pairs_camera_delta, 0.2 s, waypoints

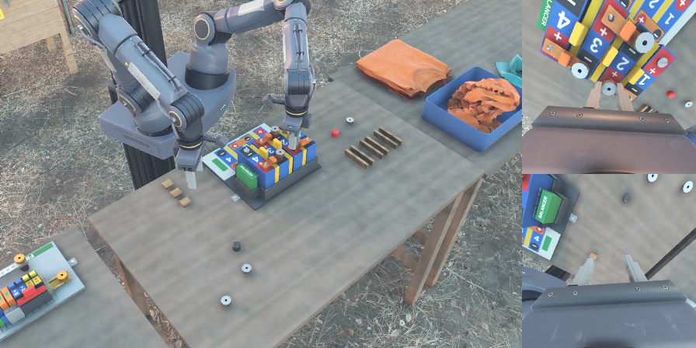R -177 4 1378, 1 69 72, -17 71 -68, 57. L 102 -99 1565, 0 69 72, 35 -68 65, 26. Base. Camera 1213, 0 -69 -72

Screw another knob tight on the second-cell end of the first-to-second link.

R: position x=+0 y=+0 z=+0 rotation rx=+0.1 ry=-0.5 rz=-0.2 | L: position x=+0 y=+0 z=+0 rotation rx=+0.0 ry=+17.9 rz=+18.8 grip=-25 | base forward=+0 left=+0 turn_left=+0.0
